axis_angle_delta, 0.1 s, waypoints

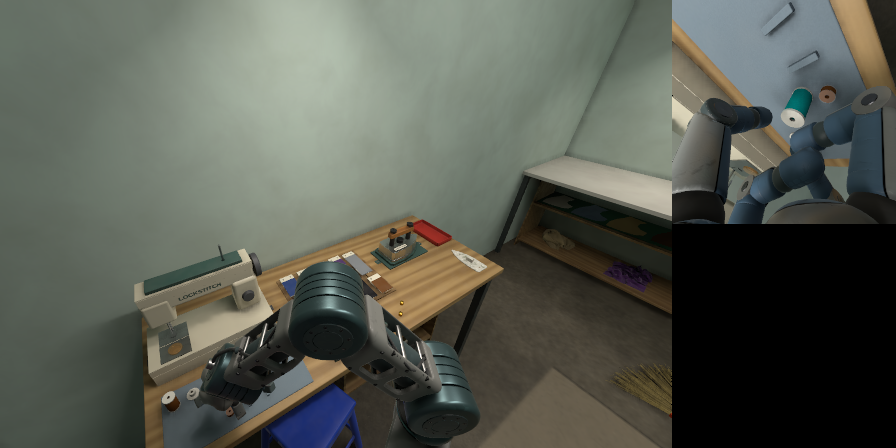R 474 215 84, 48 14 -86, -27 96 0, 34, tips 0 -30 157, 21 0 124, 0 23 156, 23 0 98. Base. Camera 20 123 806, 75 -38 -54, -45 -89 0

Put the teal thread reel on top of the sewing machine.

position: 0.0 0.0 0.0; rotation: -0.07 0.73 0.68 0.3; gripper: 4.2; thumb: 0.0 0.0 0.0; index: -0.1 0.0 0.2; middle: 0.0 0.7 0.2; ring: 0.0 0.0 0.0
base: 0.0 0.0 0.0
